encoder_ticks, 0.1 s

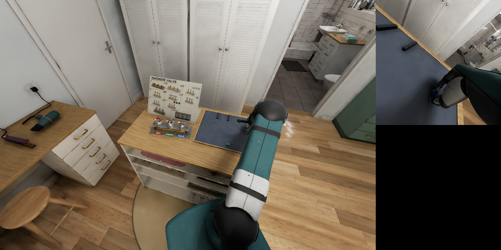R joints 43 56 82 6 -1, 553 -453 24, 0 -1 -100, 74 -67 0, 5, tips 15 33 125, 15 62 125, 6 43 74. Torso joints 659. Base. Head -16 46. Camera -8 150 775, 68 -19 -71, -28 -96 0
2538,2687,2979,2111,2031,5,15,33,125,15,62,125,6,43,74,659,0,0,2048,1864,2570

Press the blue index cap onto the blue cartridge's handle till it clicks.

2537,2685,2979,2113,2032,0,16,42,122,16,53,123,6,43,71,659,0,0,2048,1863,2570
